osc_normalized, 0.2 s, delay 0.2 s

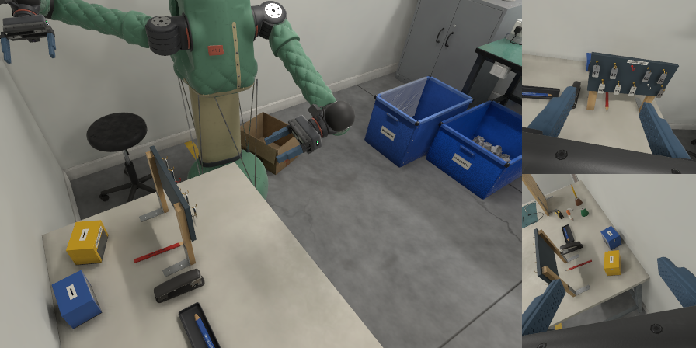R 407 -676 519, 84 -8 -53, -11 -99 -2, 110. L 887 -88 359, 0 -96 -29, -100 0 -2, 76. Base. Camera 1562 -408 985, -66 27 -70, 37 93 1

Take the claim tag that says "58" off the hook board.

[0.000, 0.000, 0.000, 0.000, 0.000, 0.000, -1.00, -0.006, -0.195, -0.192, -0.113, -0.003, 0.035, -0.07, 0.000, 0.000, 0.000]
